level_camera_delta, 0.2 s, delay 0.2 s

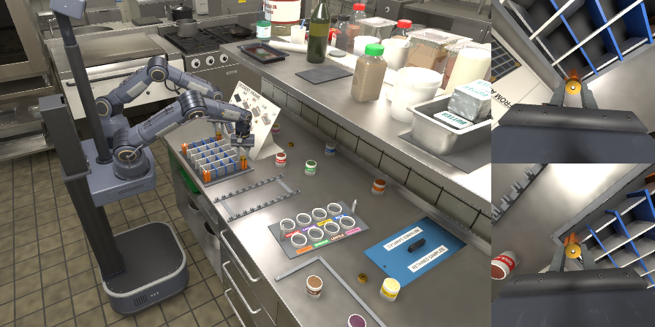R -18 935 1341, 0 100 0, -100 0 5, 29. L -152 934 1575, 0 100 0, -99 0 17, 29. Base. Camera 1009, 0 59 81, 100 0 0

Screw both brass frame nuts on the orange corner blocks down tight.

R500499500500512500515 L500500500499513500515 B500500500
